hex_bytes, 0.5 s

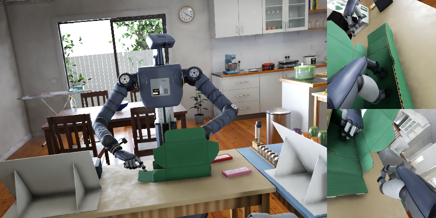R -204 596 1272, 21 94 -26, 81 -31 -50, 0, tips 33 79 95, 29 110 121, 5 40 65, -10 37 61, -22 37 57. L 81 642 1364, 0 100 -1, 95 0 31, 29, tips 15 -23 124, 23 -66 125, 6 -68 124, -10 -42 59, -21 -40 54. Base. Camera 659, -2 21 98, 100 9 0

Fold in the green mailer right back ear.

9368EEA8279F75E80FFFF8077F87EA800800800800800800800800800800800800800800800800800800DA88007EF7FE7FF7F47F7800800800802804811800800800800800800
